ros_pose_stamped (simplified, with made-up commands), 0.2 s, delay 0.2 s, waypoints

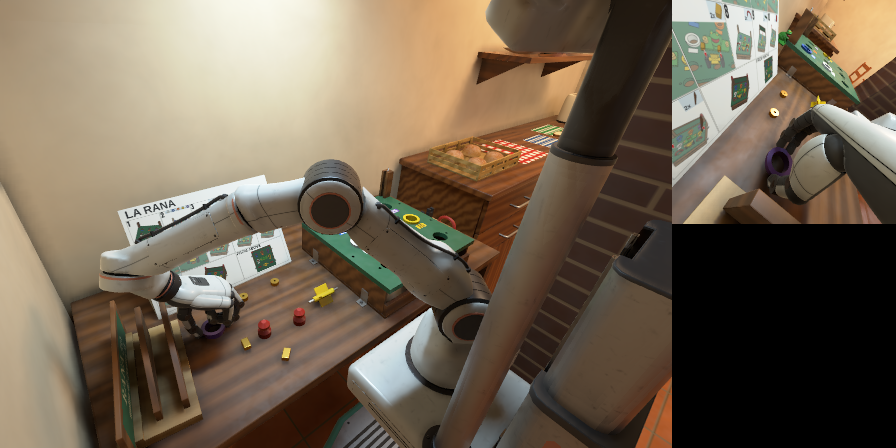R 494 368 29, 0 -1 -100, 0 -100 1, 50, tips 22 30 176, 34 101 178, 9 101 178, -14 58 86, -30 58 77. Base. Camera -142 527 705, 64 -56 -52, -63 -77 5
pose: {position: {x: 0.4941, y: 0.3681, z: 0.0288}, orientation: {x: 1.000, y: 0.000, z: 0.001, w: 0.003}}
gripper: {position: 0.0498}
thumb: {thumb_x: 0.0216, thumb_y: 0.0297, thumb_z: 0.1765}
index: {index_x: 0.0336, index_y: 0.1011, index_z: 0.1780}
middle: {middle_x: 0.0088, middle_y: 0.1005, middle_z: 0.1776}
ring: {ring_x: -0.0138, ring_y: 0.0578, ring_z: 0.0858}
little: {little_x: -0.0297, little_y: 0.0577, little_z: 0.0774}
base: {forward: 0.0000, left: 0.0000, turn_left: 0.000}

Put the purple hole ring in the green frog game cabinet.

pose: {position: {x: 0.4941, y: 0.3681, z: 0.0438}, orientation: {x: 1.000, y: 0.000, z: 0.001, w: 0.002}}
gripper: {position: 0.0353}
thumb: {thumb_x: 0.0234, thumb_y: 0.0541, thumb_z: 0.1714}
index: {index_x: 0.0319, index_y: 0.0879, index_z: 0.1753}
middle: {middle_x: 0.0086, middle_y: 0.0896, middle_z: 0.1747}
ring: {ring_x: -0.0147, ring_y: 0.0590, ring_z: 0.0812}
little: {little_x: -0.0298, little_y: 0.0585, little_z: 0.0748}
base: {forward: 0.0002, left: 0.0000, turn_left: 0.000}
